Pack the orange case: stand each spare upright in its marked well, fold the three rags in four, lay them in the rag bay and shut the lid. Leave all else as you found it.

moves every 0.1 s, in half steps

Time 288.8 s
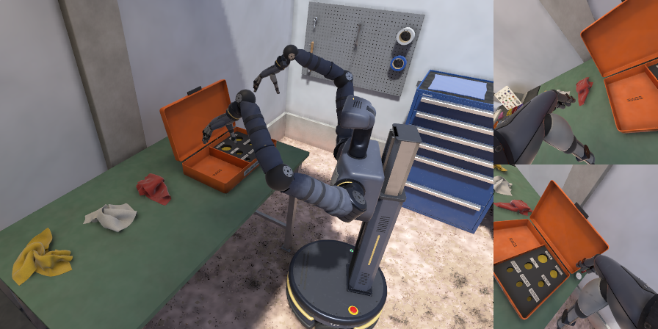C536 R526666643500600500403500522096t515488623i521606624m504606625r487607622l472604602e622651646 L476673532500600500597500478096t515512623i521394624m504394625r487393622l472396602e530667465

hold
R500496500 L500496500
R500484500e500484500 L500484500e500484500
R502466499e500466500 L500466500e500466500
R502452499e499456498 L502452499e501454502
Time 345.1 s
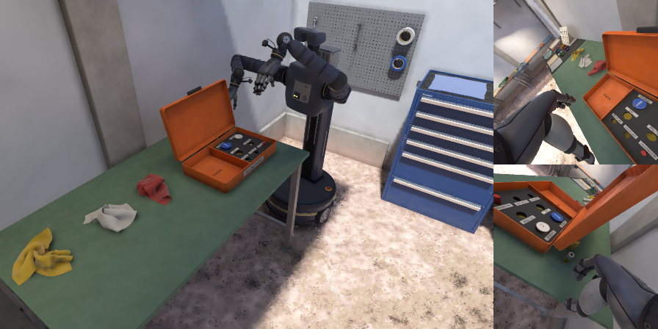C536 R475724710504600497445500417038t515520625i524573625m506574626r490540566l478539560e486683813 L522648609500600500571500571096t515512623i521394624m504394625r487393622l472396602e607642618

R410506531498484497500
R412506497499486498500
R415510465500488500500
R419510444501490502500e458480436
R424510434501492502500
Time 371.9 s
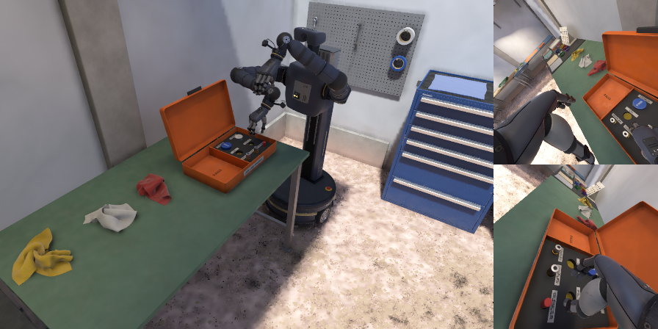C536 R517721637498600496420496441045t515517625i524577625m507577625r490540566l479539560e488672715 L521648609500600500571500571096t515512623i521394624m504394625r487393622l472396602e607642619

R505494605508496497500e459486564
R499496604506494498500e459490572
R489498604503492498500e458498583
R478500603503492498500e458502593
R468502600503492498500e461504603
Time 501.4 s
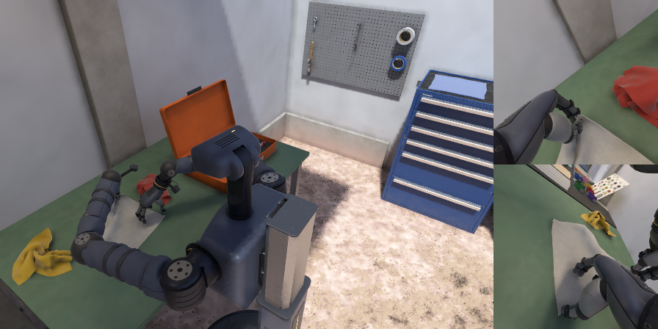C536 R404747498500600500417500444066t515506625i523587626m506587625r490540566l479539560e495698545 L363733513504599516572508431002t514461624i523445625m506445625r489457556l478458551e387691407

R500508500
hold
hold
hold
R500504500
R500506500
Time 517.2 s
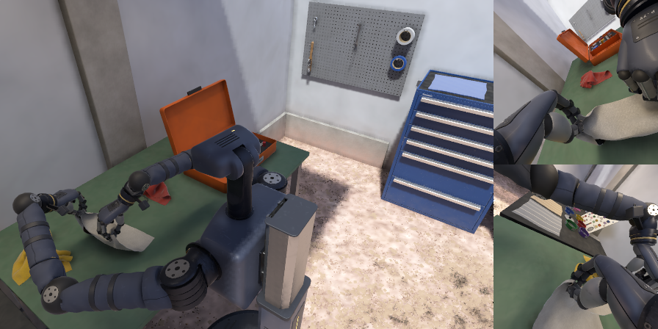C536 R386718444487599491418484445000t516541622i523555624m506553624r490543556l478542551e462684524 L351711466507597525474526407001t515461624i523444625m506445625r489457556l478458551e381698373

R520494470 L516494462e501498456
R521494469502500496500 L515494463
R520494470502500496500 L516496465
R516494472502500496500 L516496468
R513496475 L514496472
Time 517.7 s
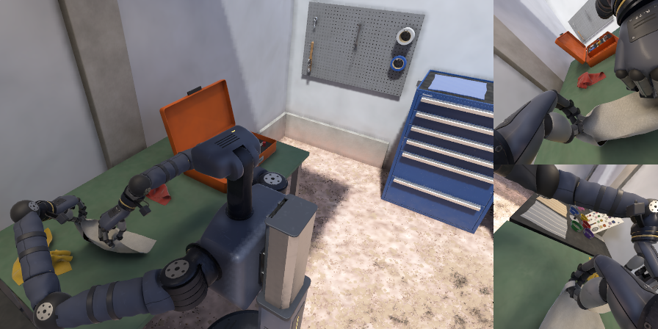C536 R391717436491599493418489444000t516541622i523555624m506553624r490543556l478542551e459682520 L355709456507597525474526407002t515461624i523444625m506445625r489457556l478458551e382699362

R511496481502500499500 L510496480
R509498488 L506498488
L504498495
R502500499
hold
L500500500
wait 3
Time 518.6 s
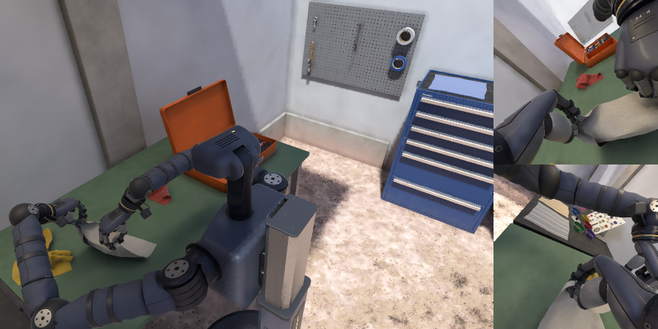C536 R393717433491599494418489444000t516541622i523555624m506553624r490543556l478542551e458681518 L356709453507597525474526407002t515461624i523444625m506445625r489457556l478458551e383699358

R498490501 L498490501
R496478501498500501500e500482497 L497478502500498500500
R491464502497500502500 L494464505500496500500
R491456505498500504500 L491454505500494500500
R489446506496500505500 L489446506500492500500e494464512
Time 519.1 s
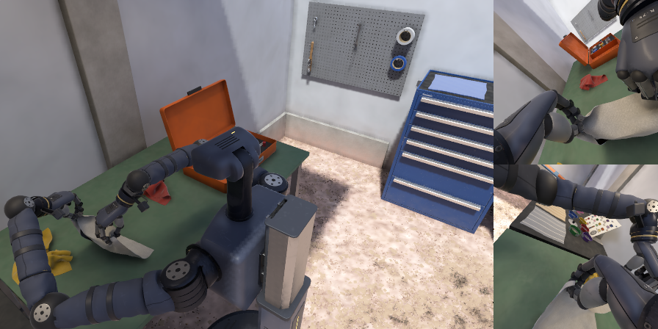C536 R391708433489599492418487444000t516541622i523555624m506553624r490543556l478542551e458677518 L354701454506597525477526406002t515461624i523444625m506445625r489457556l478458551e382696361

R486444505496500505500 L490444507500492500500
R485442504495500506500 L489442509500492500500
R488444504496500505500 L488444507500492500500
R488444507496500505500 L489444509501492502500
R488444507496500505500 L490444510500490503500
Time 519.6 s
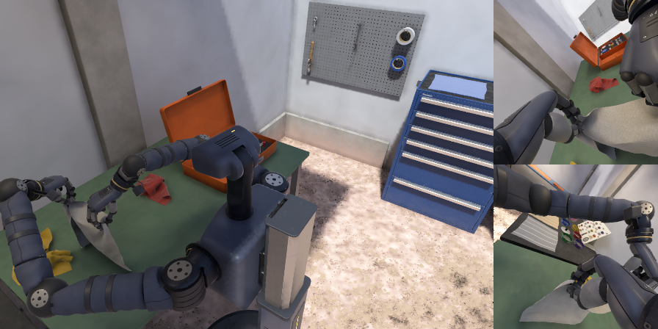C536 R387693435484598489419481445000t516541622i523555624m506553624r490543556l478542551e459672517 L351686456504597526484526405002t515461624i523444625m506445625r489457556l478458551e380687366

R487444510496500505500 L490442513498488501500
R488448514496500505500 L492446519500488500500
R494468525 L499468531500488500500
R501490534500502503500 L505492539500486500500
R508518540500504500500 L512518541498488501500
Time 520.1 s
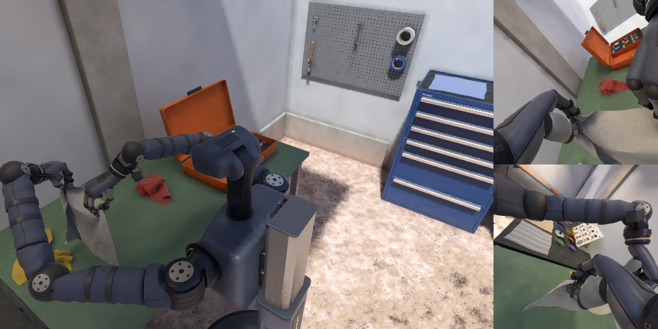C536 R385685441481597487419477446000t516541622i523555624m506554624r490543556l478542551e460669519 L351677463501597525496525403002t515461624i523444625m506445625r489457556l478458551e380681372

R513534540500504497500 L516534541498490501500
R515542536502502496500 L516542538499490498500e500516503
R517544535503502498500e522518529 L515544536499490498500e502514503
R518542534503502498500e525516529 L518542534499490498500
R520542533502502496500e524520527 L522542536499490498500
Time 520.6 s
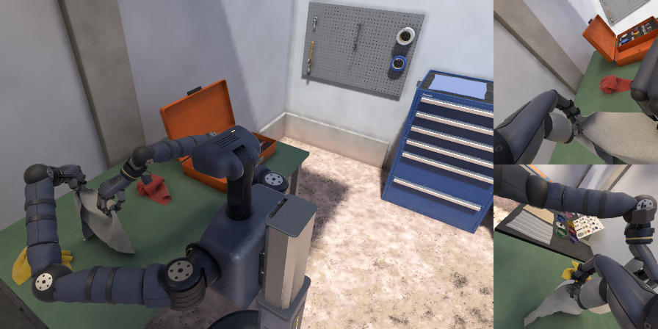C536 R389696450483598489417480448000t516541622i523555624m506553624r490543556l478542551e467675527 L355689473500597524505524403002t515461624i523444625m506445625r489457556l478458551e380685374

R520542530e526520528 L522544536499490496500
R520540530500502497500e524522525 L521544534498488494500
R520540530502502496500e527520525 L522544531498488494500
R520540530502502496500e524522522 L523542533499488496500
R520540530503502498500e528522524 L523544533499488496500
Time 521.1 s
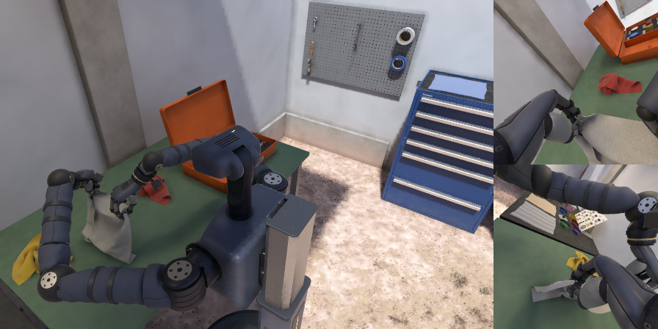C536 R395707459486599491416483449000t516541622i523555624m506553624r490543556l478542551e473681534 L361700482502598522516522404002t515461624i523444625m506445625r489457556l478458551e380689377

R520538530502502499500 L523542533499488496500
R520542530502502496500 L523542533498488494500
R520540530502502496500 L523540533498488494500
R520540530 L523544533499488496500
R520540530502502499500 L523544533499488496500
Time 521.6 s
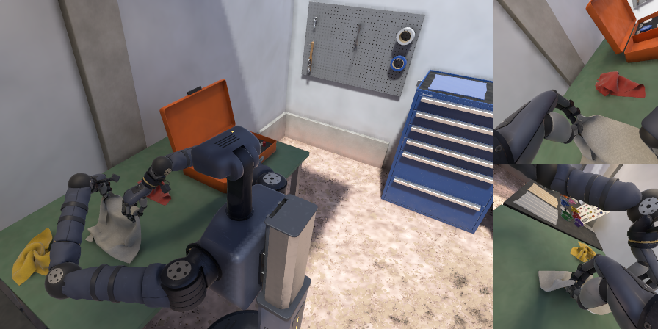C536 R400718467487599492414485450000t516541622i523555624m506553624r490543556l478542551e481686539 L367712491505598521528519406002t514461624i523444625m506445625r489457556l478458551e381694382

R520540530502502496500 L521542534500488493500
R520540530502502496500 L523542533498488494500
R520540530500502497500 L522544531499488496500
R520540530502502499500 L523542533499488496500e505508526
R522540531503502498500 L523542533498488494500e508512530
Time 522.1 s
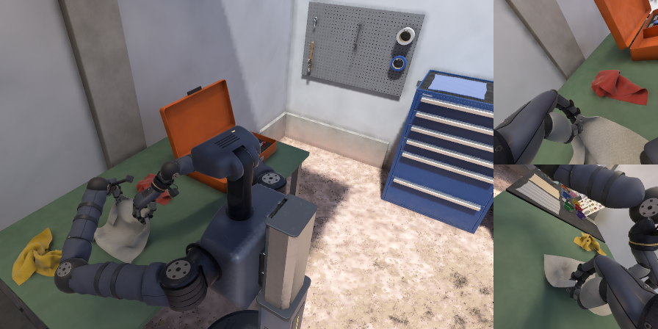C536 R406729475490599494413488452000t516541622i523555624m506553624r490543556l478542551e489692544 L373724500508598520539516409002t514461624i523444625m506445625r489457556l478458551e382698389

R520540530502502496500 L523540533498488494500e509514531
R520538530500502497500 L524544535499486496500
R519536531500504497500 L522542536498486497500
R518530529502504496500 L524540535496486498500
R518528527502504496500 L523536533496486498500
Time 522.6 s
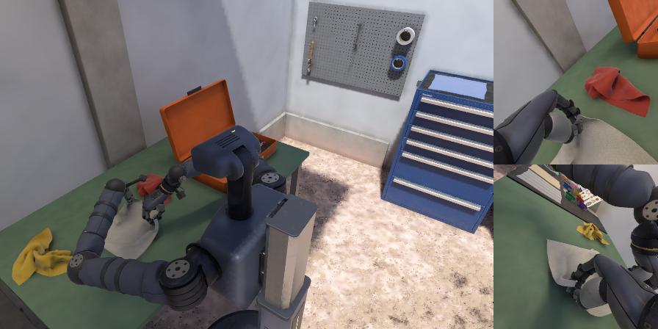C536 R411738483493600496411492454000t516541622i523555624m506553624r490543556l478542551e498696546 L379735509509598519551512415002t514461624i523444625m506445625r489457556l478458551e385702398

R515524523 L519530528496488498500
R513520517502502499500 L517526522496490498500
R510514513502502499500 L512518516
R506508508 L509512511499496498500
R501504504502500499500
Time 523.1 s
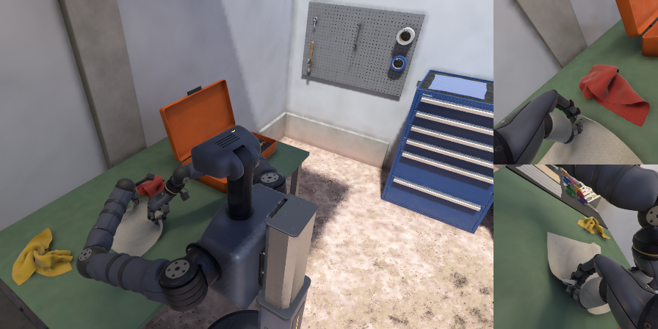C536 R414743487494600497411493456000t516541622i523555624m506553624r490543556l478542551e502698548 L383740514510598517557509418002t514461624i523444625m506445625r489457556l478458551e388704405

L501502502500498500500
R500498500 L500500500
Re501494502
hold
hold
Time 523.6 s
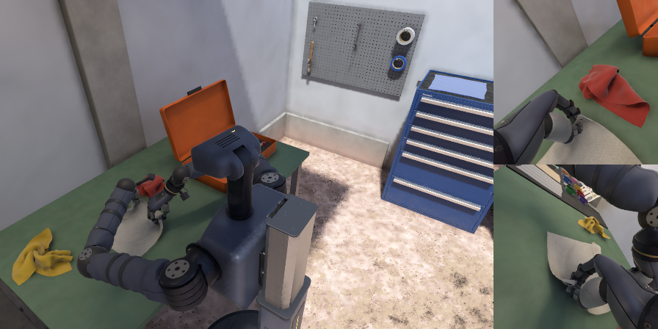C536 R414742487494600497411493455000t516541622i523555624m506553624r490543556l478542551e502697548 L383740514509598517557509418002t514461624i523444625m506445625r489457556l478458551e388704406

hold
Lt502491497
Lt502496498i500500499m500499499r500501502l500501501
Lt501507500i501492500m500491500r501502507l501501502
Lt501514501i501487501m500487501r500502506l501502507
Lt500514501i500488501m500488501l501501505
Lr500500502
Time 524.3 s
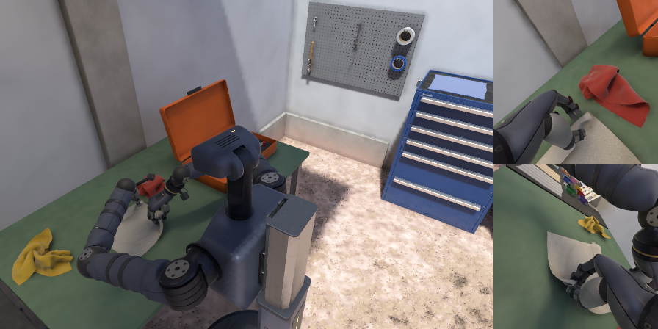C536 R414743487494600497411493456000t516541622i523555624m506553624r490543556l478542551e502697548 L383740514509598517557509418028t515474625i524431626m506432625r490460562l479460557e388704406

Lm500498500r500500502l500500502
Lr500500502
Lr500500502
Lr500500502l500500501
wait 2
L497490500t500508500i500492499m500492500
L497478500t500516500i500484499m500484500l501501500
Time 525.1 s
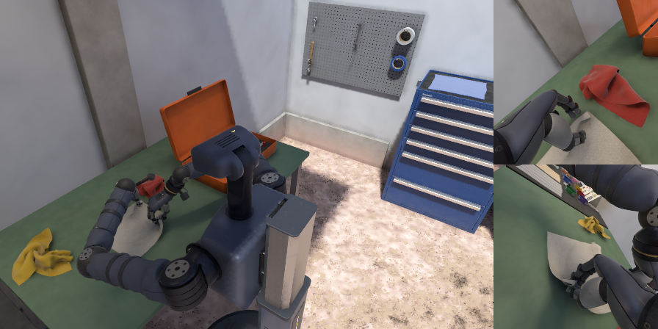C536 R414743487494600497411493456000t516541622i523555624m506553623r490543556l478542551e502697548 L383740514509598517557509418034t515478624i523428626m506429625r490460566l478460559e388704406

L494464499t500516500i500484500m500484500
L493458498
L489456496
L488458491
L486462478497502500500e489474483
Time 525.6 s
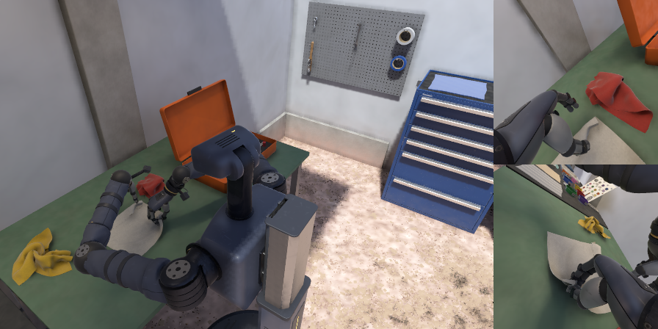C536 R414743487494600497411493456000t516541622i523555624m506553624r490543556l478542551e502697548 L380729513509598517557509418066t515494624i523412626m506413625r490460566l479461559e387699405

L482466461e483474465
L475472441497504500500e480486445
L470474425496506501500
L467476414496506501500
L468480409494506502500
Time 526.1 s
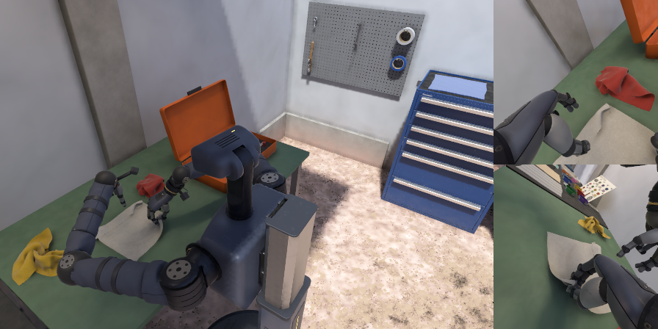C536 R414743487494600497411493455000t516541622i523555624m506553623r490543556l478542551e502697548 L373722497509599514554507416066t515494624i523412626m506413625r490460566l479461559e382695391

L476494410491508505500
L485508415488510507500
L491518426489510509500
L494522436489508509500
L498520448490506507500e500496454
